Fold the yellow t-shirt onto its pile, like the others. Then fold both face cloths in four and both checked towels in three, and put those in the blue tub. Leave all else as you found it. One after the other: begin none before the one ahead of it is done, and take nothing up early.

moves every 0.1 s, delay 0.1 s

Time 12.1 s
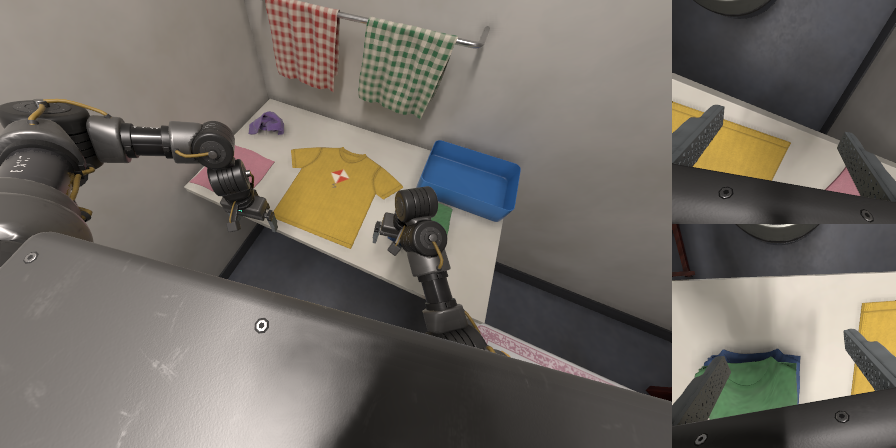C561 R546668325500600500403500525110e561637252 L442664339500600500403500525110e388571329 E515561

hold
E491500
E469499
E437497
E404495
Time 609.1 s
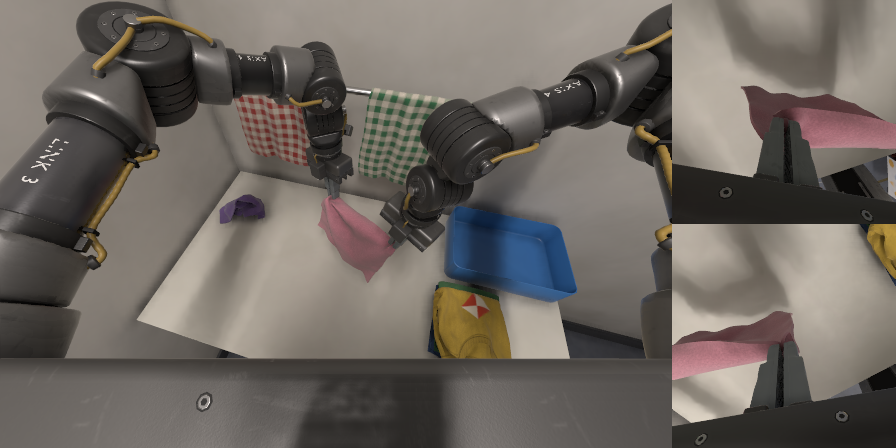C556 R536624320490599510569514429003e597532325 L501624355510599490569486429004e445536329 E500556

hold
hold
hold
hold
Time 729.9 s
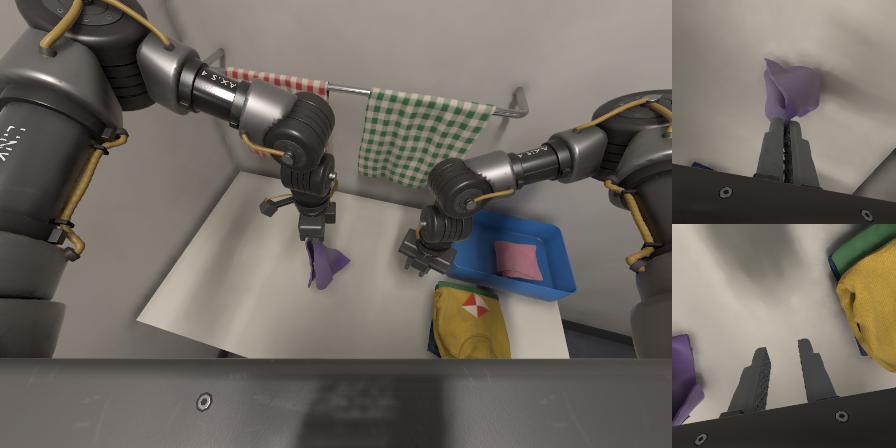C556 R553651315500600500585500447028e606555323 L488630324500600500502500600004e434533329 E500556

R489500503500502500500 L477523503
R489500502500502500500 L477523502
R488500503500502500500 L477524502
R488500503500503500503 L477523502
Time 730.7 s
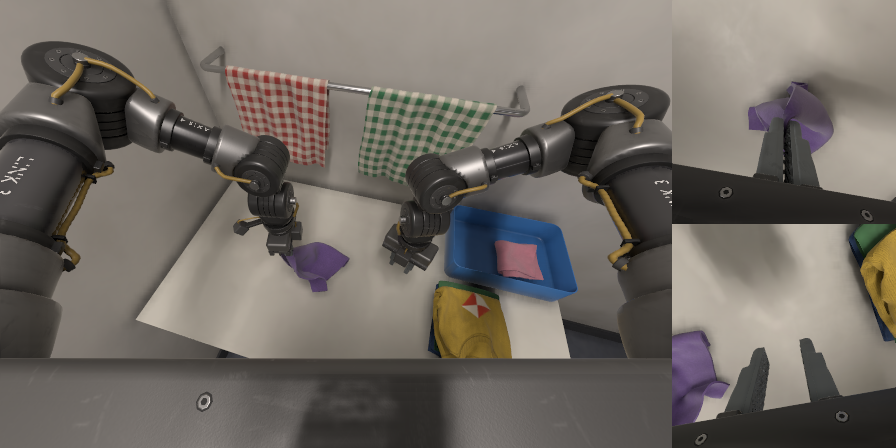C556 R543652318500600500581500441031e595556327 L468651327500600500503500600004e417549328 E500556

R481503504500503500500 L477525502
R479502506 L476522503
R478503506500502500500 L476522502
R477504506500503500503 L476523503
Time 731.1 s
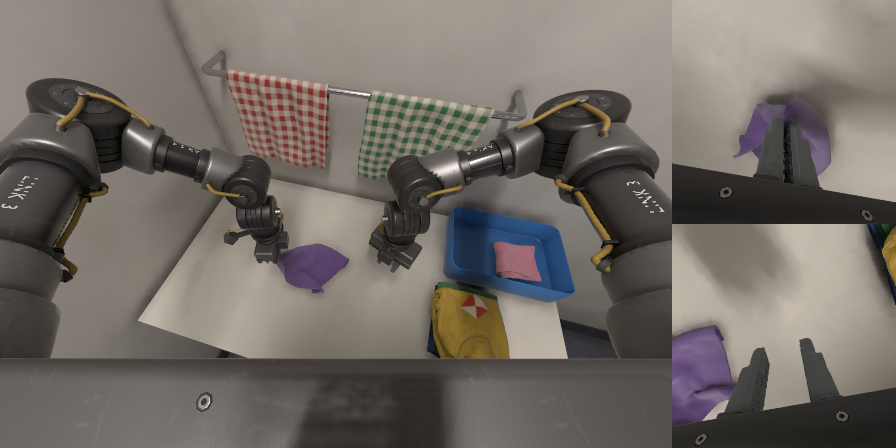C556 R534654321500600499578500438031e587558329 L458662328500600500503500600004e409557326 E500556

R477504506500503500500 L476523502e479521491
R476504507501503500500e477502504 L476521502e476521489
R474505508501504500500e474503503 L475520502
R471506508500504500500e473504502 L475520503
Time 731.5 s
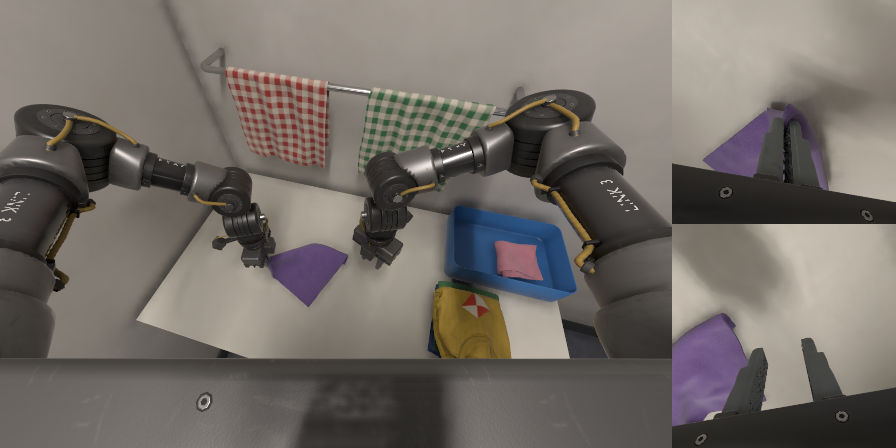C556 R524654324500600500575500434034e576558331 L448670329500600500503500600004e399563321 E500556

R472508507500504501500 L477519502
R474508507500504501500 L480516502e483513489
R480507506500503500500 L484512501e486512490
R485505504500502500500 L488509500e489509492
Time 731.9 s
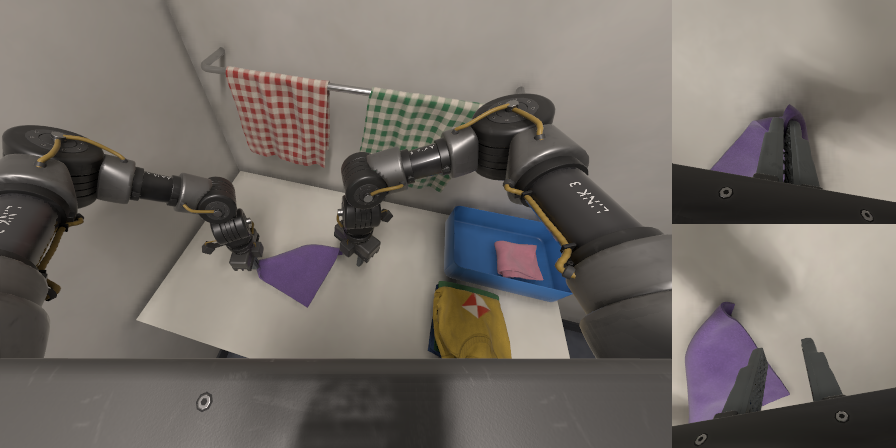C556 R512658327500600499571500430034e565562330 L438678329500600499502501600004e393568317 E500556

R492502502 L494504501e494506495
L499501500
hold
hold
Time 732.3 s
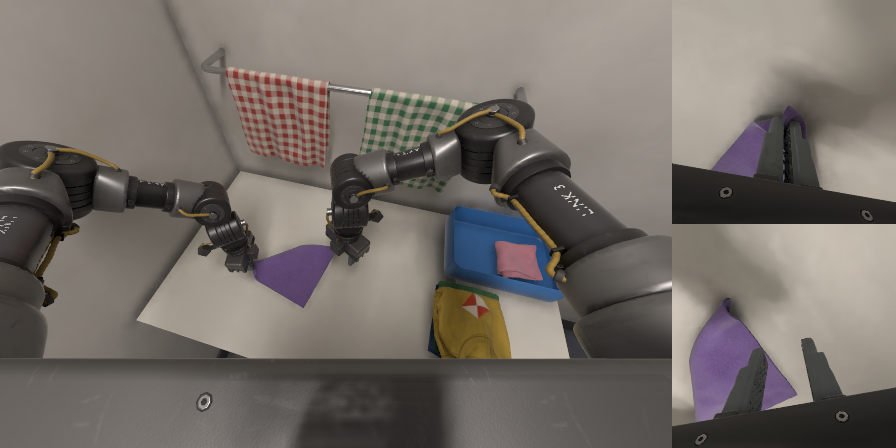C556 R509659328500600499570500429034e563562330 L436680330500600500502500600004e392570316 E500556

R500500500
hold
R496500498
R490500493501498500500
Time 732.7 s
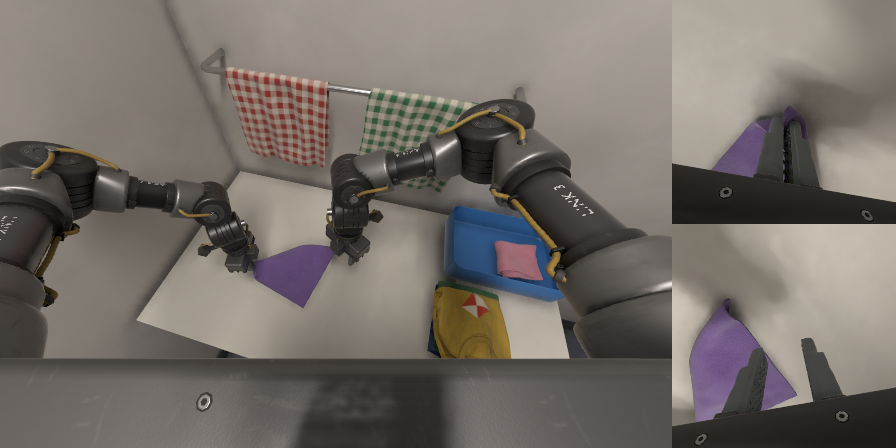C556 R509659327500600499570500429034e563562330 L436680330500600500503500600004e392570316 E500556

R482501488501497500500
R475502483501496501500
R471504480500494501500
R469506478500493501500
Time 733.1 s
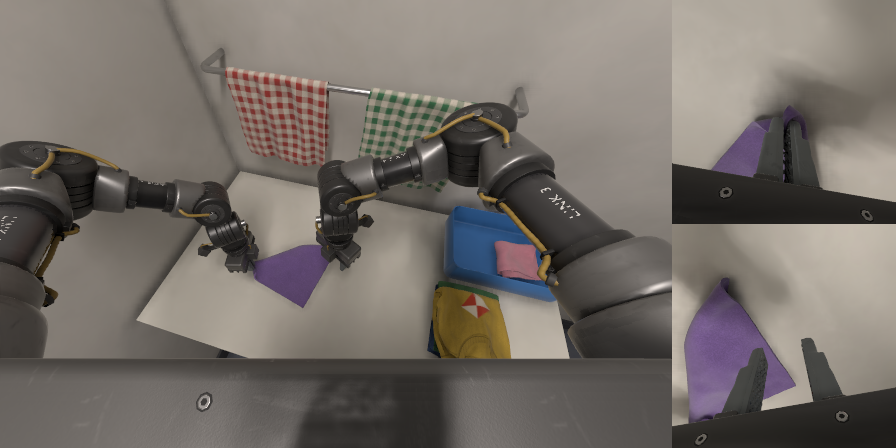C556 R500660322499600501574501433034e553565329 L436680330500600500503500600004e391570316 E500556

R468508478501493501500
R471510480501493501500
R474512482501493501500
R476514484501493501500
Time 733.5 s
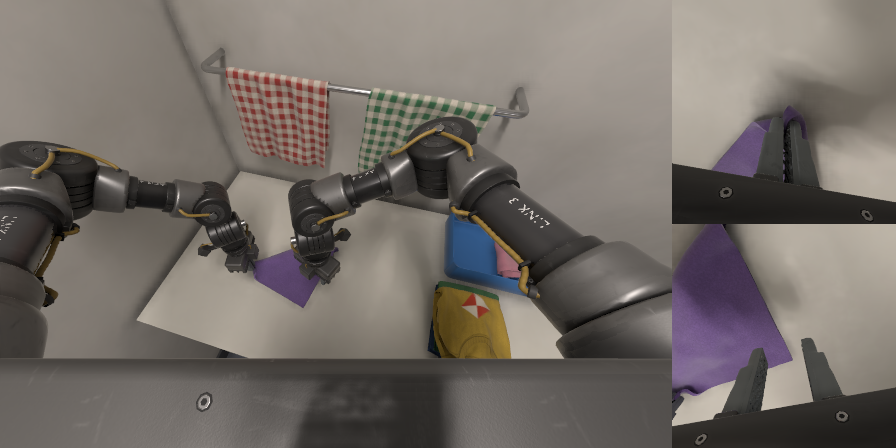C556 R487663313498600501581503441034e541569325 L436680330500600500503500600004e392570316 E500556

R479515486501494501500
R483515489501494502500
R487516491501493502500e487509493
R491517493501493501500e490511493
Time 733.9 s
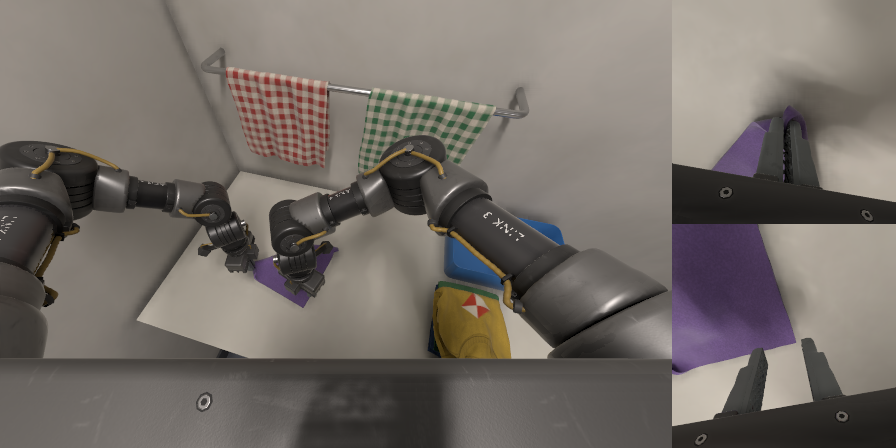C556 R479670307496600502586505449034e533574321 L436680330500600500503500600004e392570316 E500556

R495519495501494501500e497519493
R497520497501496501500e503525492
R499522499501497501500e505528491
R500524500e504526491
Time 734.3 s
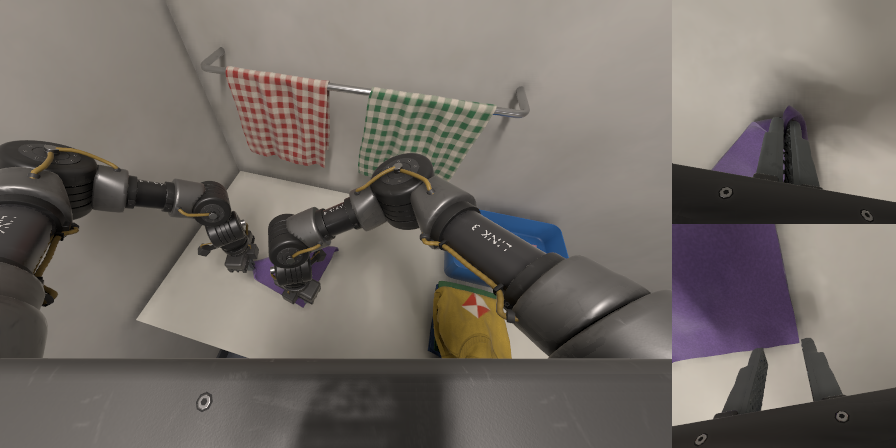C556 R476679305494600503590506456034e533584318 L436680330500600500502500600004e392570316 E500556

R501523501500500500500 L500500500
R501518500
R500511500
R500505500
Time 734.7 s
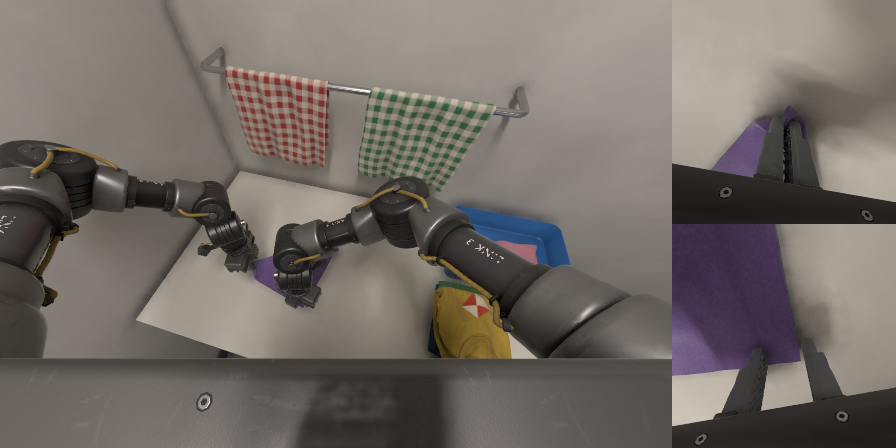C556 R477687305495600503590506457034e533589315 L436680330500600500503500600004e391570316 E500556

R500501500500500500497
hold
hold
hold
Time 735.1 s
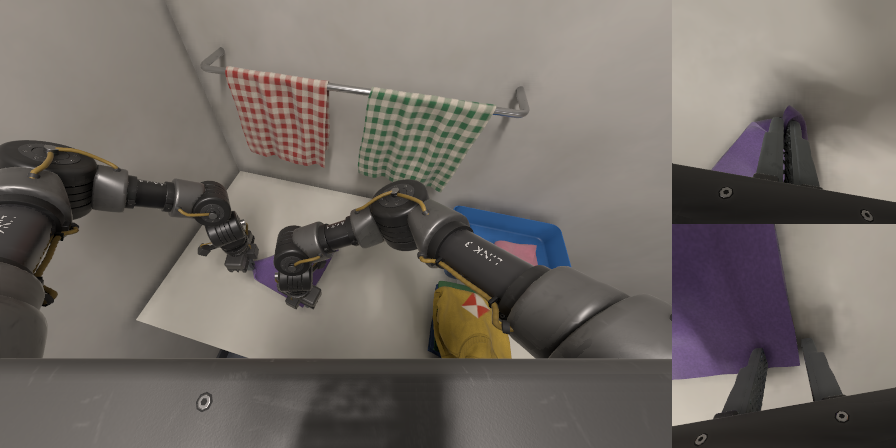C556 R476688305494600503590506457031e533590315 L436680330500600500502500600004e391570316 E500556

hold
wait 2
R500502499500500500503
hold
R500502500
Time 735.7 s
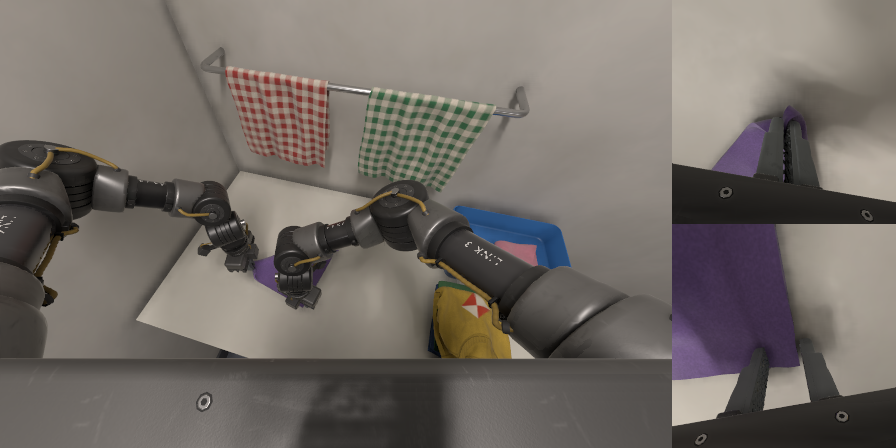C556 R476688305494600503590506457034e533590315 L436680330500600500503500600004e391570316 E500556

R501503500
R501502500
R500502500500500500494
R499502501
R498502501500500501493
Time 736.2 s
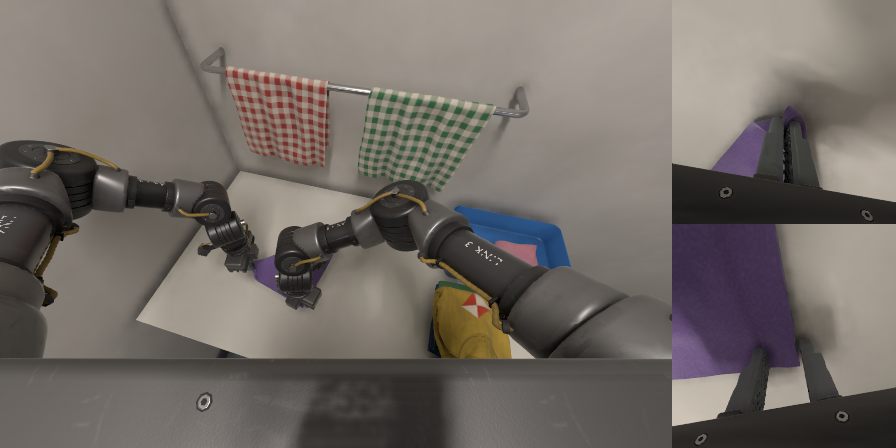C556 R476688306494600503590507457028e533590315 L436680330500600500502500600004e391570316 E500556

R498502501501500501500
R499502501501500501495
R498503501
R498503501500500501495
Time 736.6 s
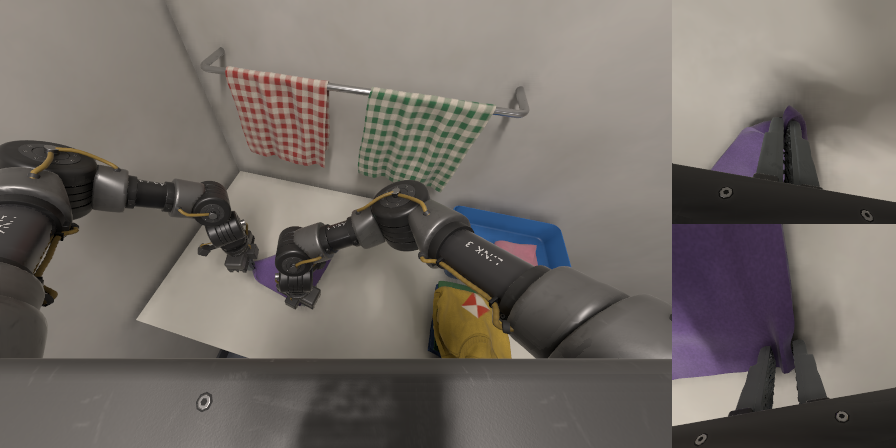C556 R475688306492600504590509457018e533590315 L436680330500600500503500600004e391570316 E500556

R498502501
R498502502500500501493
R495503503501500502493
R496503502
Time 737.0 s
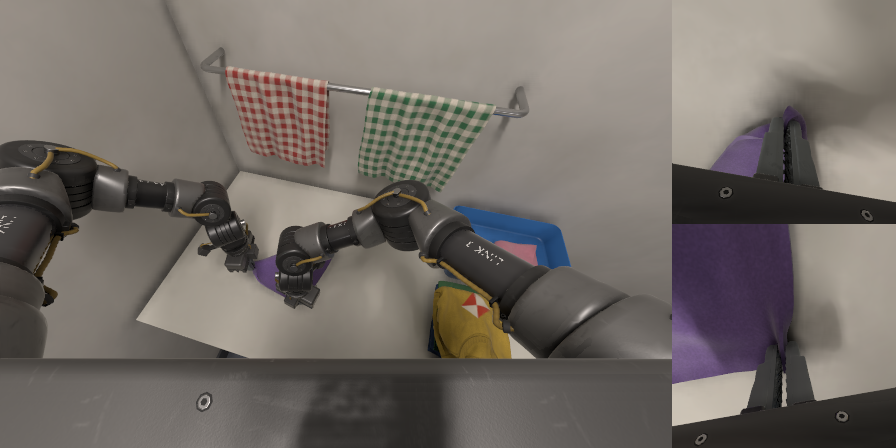C556 R474688307490599505590512457006e534590315 L436680330500600500503500600004e391570316 E500556

R498502501
hold
hold
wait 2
R500501500 L500499500500502500500
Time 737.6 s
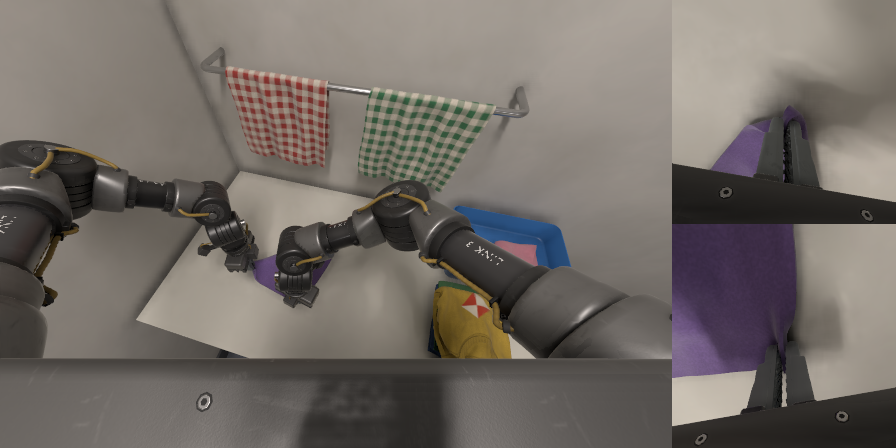C556 R473688307489599505590512457006e534590315 L436680330500600500503500600004e391570316 E500556

R500499500500501501500 L500497500500506500500
R500496500500501501490 L500496499500509500500
R500492500 L500495498500512500500
R501490499499501500500 L500493498500515500500
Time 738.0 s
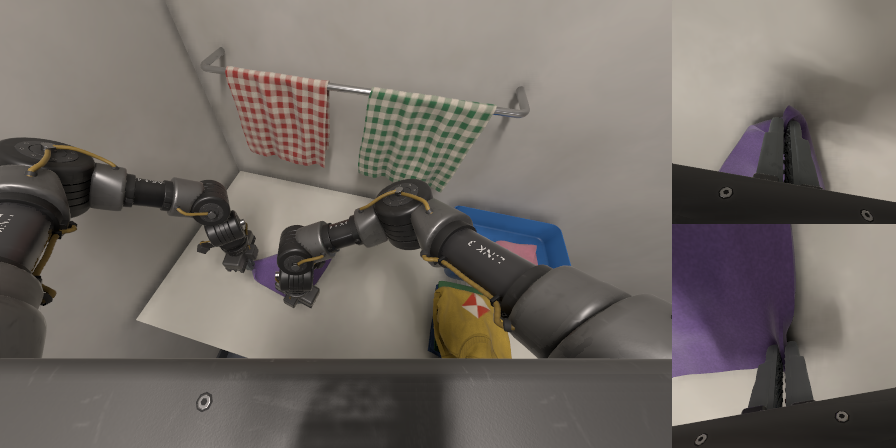C556 R474686307488599505589513457004e535589316 L436678329500600500516500599004e391568316 E500556

R502489498 L501492498500516500500
R503489499499501500500 L501491498500517500500
R503488499 L501491499500517500500
R503488499499501500500 L501491499500517500500e497496499
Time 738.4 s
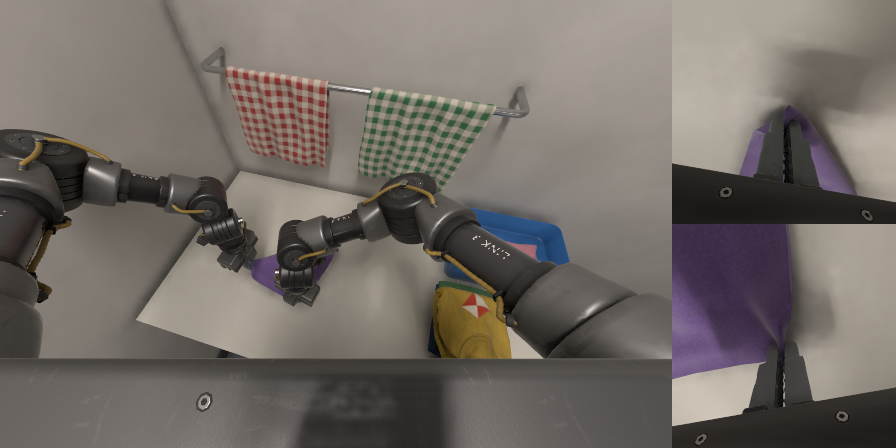C556 R475681306488599504589512455004e536587318 L436674329500600500539500592004e391565317 E500556

R503487499 L502490499500517500500e497496499
R503487498499501500500 L502490499500517500500e498494500
R504487498499502500500 L503490499500518500500
R504486498 L503489499500517499500
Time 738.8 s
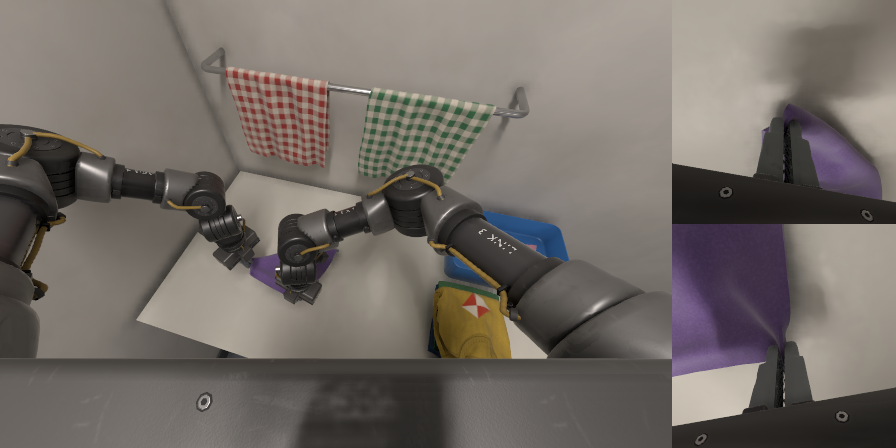C556 R476676306488599503588512453004e538584320 L437670328500600500561500579004e390563317 E500556

R505485498500502500500 L504488500500517499500
R505485498500503500500 L505488500500517499500
R506485498 L506488499500517499500
R507484498499502500500 L507487499501517499500
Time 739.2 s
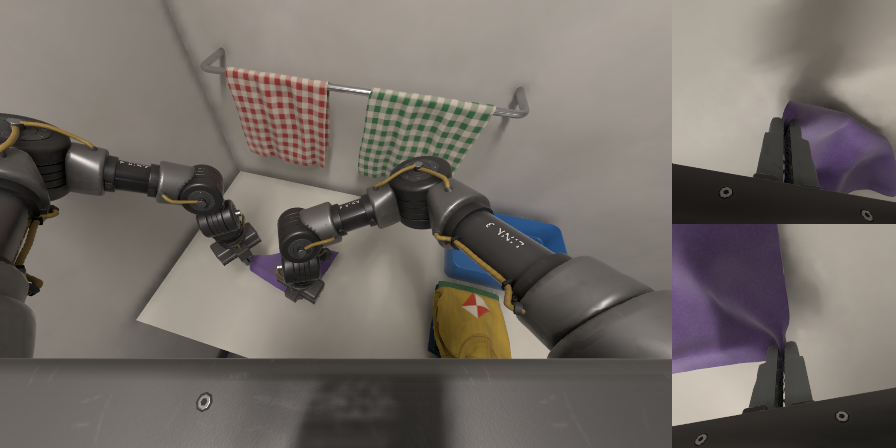C556 R478669305488599504586512451004e540580322 L439665328502600500579499561004e390559317 E500556

R507484497499503500500 L508486500501517499500
R508484497 L509486499500517499500
R508483497500502499500e501481506 L509486499500517499500e505486505
R508483497500502499500e498474507 L509486499500517499500
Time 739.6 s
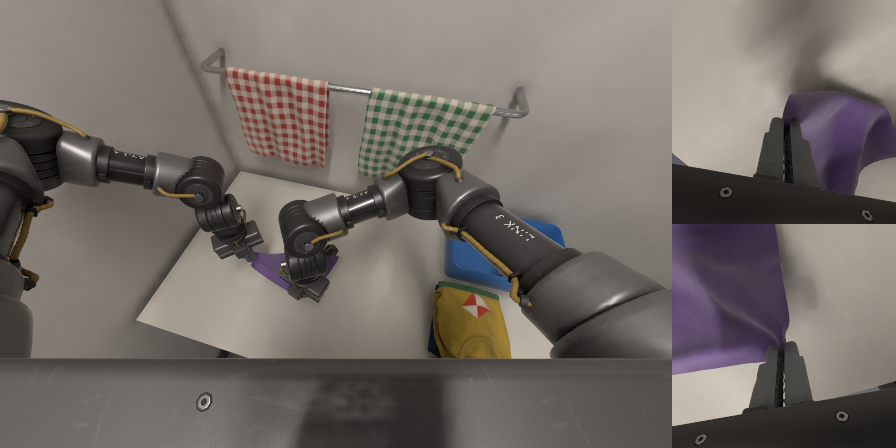C556 R482662304488599504585512448004e542575324 L442659328503600500592497539004e391554318 E500556

R508483496499502499500e501479506 L510485499500517499500
R510483496499502500500e503477506 L511485499500517499500
R511482497499503500500e503473506 L512485500500517499500
R512482496 L513485500500517499500
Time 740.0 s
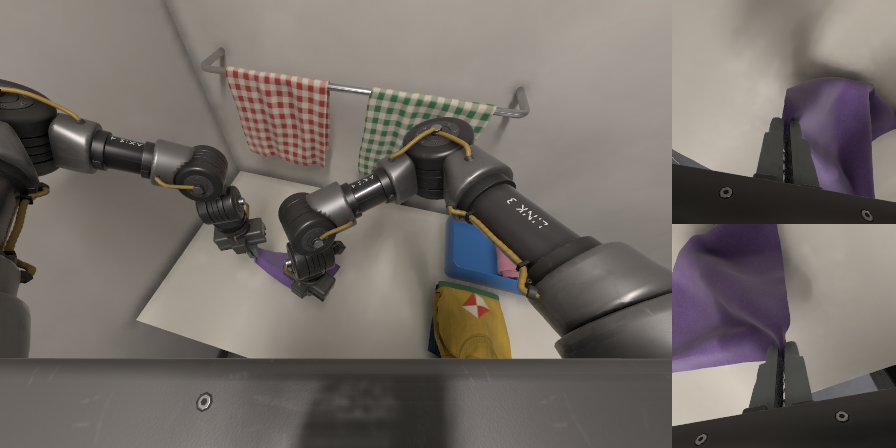C556 R486654302489599503583511445004e543564327 L447653328505600499599495514004e394548320 E500556

R511483496499502499500 L513484499500517499500
R512483496500502499500 L513484498500517498500
R512482495500503500500e504478503 L514483499500517498500
R513482495500503500500e503470503 L515483499500517499500
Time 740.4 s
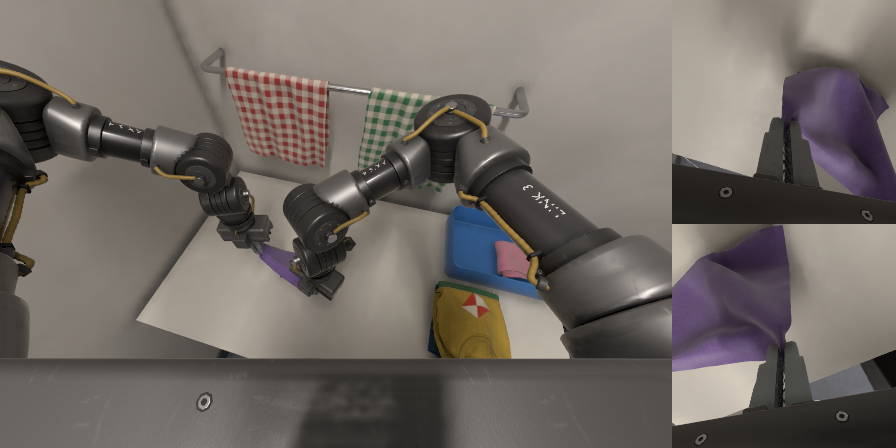C556 R491646300489599504581511443004e546556328 L453646327507600498599493489004e397543321 E500556

R514482495500503499500 L516483499500517499500
R517481493500504499500 L519483498500517499500
R518482492500505499500 L521483498500516499500
R521482492500505499500e505470500 L524482498500517499500
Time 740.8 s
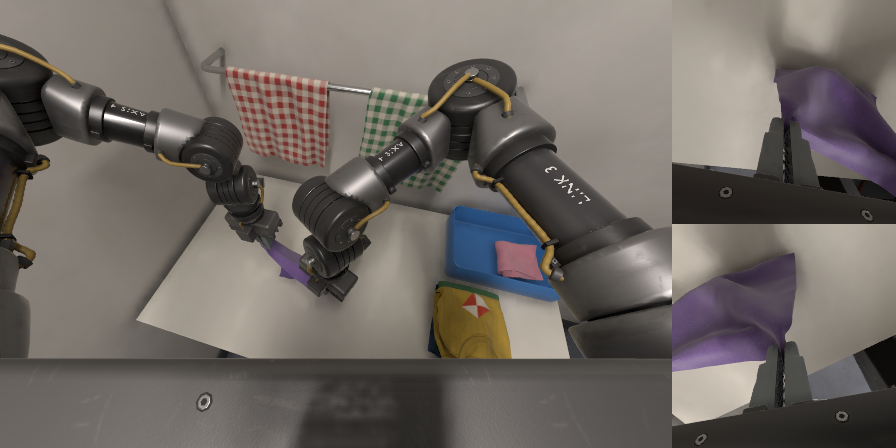C556 R498638298490599505578511438004e548547329 L461638327507600497593492465004e404537324 E500556

R523481491500505499500e504466498 L527481497499517499500
R525480490501505499500e506472498 L529480497500517499500
R525481489501505500500e508478498 L530480496500517499500
R525482490500505500500 L530481497500516499500
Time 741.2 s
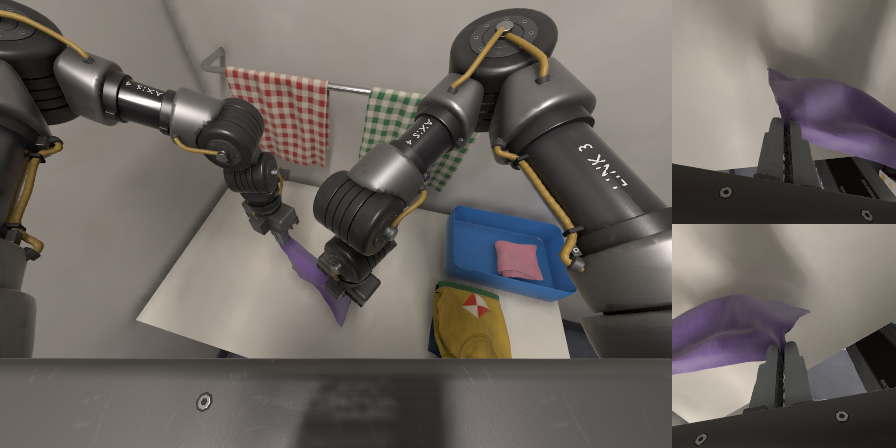C556 R508630294491599507573511433004e551534329 L473630326508600494581490443004e414531326 E500556

R523485491500505499500 L527484497499514499500
R516489494 L520488498499510499500
R509493494e489461488 L512492499500506500500
R506495496500501499500e477438477 L507495500500505499500
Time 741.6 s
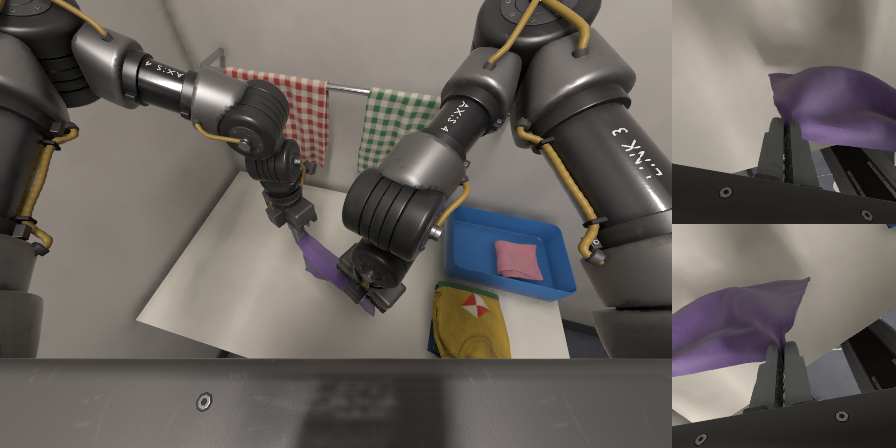C556 R515625290492599508570511430004e550523326 L482624325507599492571490431004e422527327 E500556

R503496499e483457481 L502497499
R500498500500501500500e496485493
hold
L502501501500500501500
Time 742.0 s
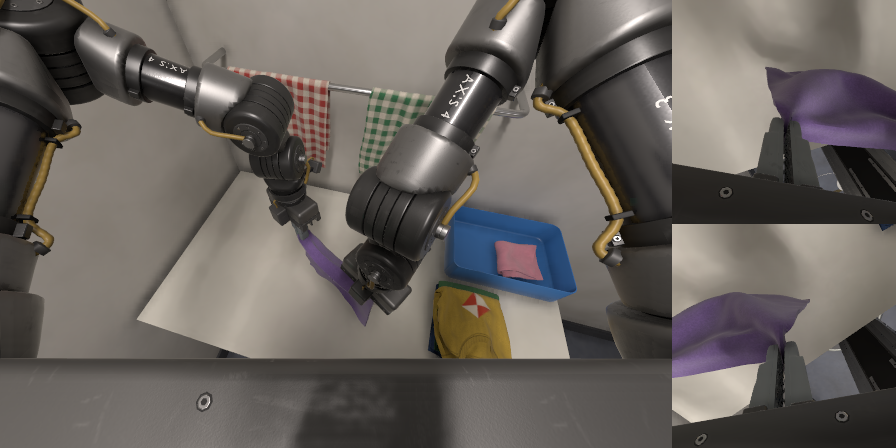C556 R517624290492599508570511429004e547512322 L483623325508599492570489429004e423526327 E500556

hold
hold
hold
L499499499
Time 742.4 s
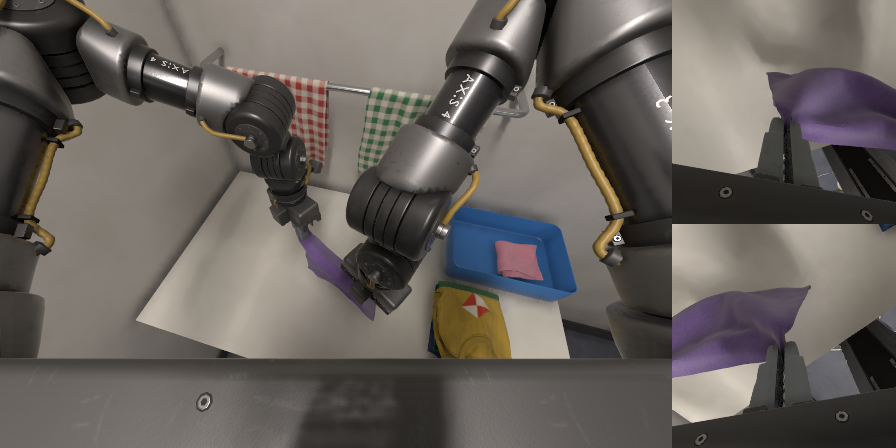C556 R516624290492599508570511429004e547512322 L483624325507599492570489429004e423526327 E500556

R499500499 L499499499
hold
hold
hold
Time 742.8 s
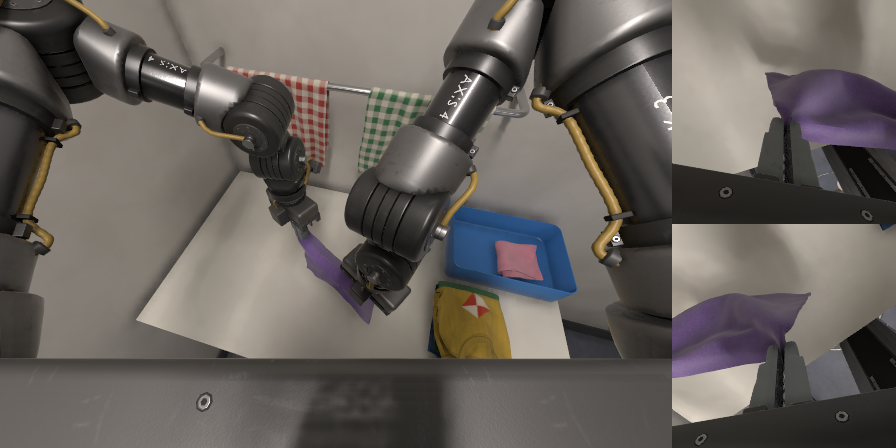C556 R516624290492599508570511429004e546512321 L483623324507599492570489429004e423526327 E500556

hold
hold
hold
hold
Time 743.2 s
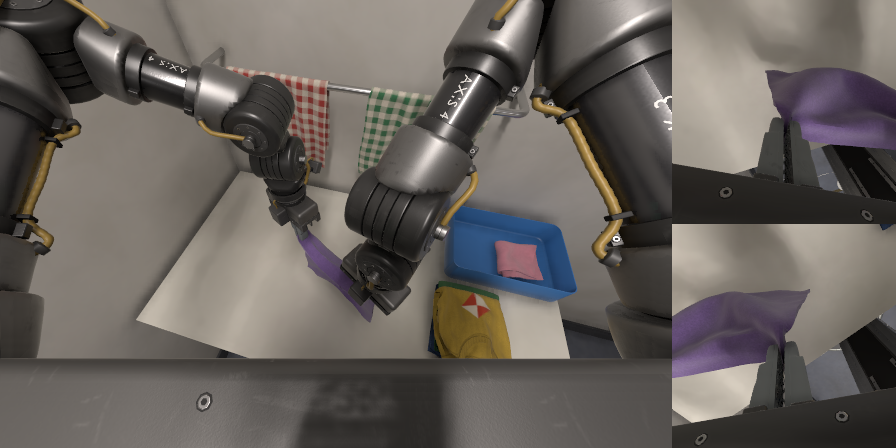C556 R516624290492599508570511429004e546512321 L483623324507599492570489429004e423526327 E500556

L500500500
hold
hold
hold
